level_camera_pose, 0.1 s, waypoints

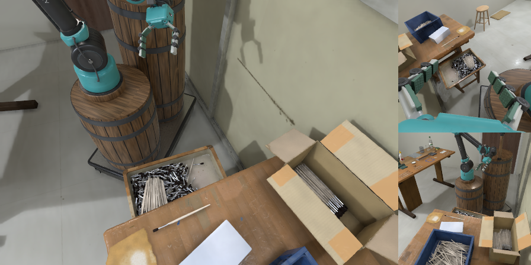R -111 493 635, -3 55 -84, -89 36 27, 116. Camera 1509, 6 83 55, 100 -7 0
R472623409497555416411536527116

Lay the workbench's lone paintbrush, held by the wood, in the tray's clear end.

R472623409497555416411536527076
